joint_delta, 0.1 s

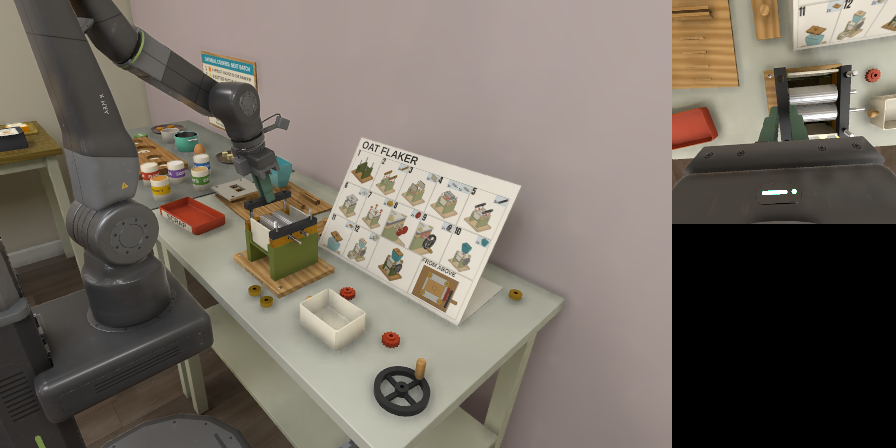R joints -13 5 120 -5 41 17, 386 -5 1032, 26 0 -97, 0 -100 0, 15. Torso joints 477. Base. Camera -84 -776 1431, 59 66 -47, 76 -66 2

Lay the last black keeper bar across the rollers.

R500506505499489502486 B500500500
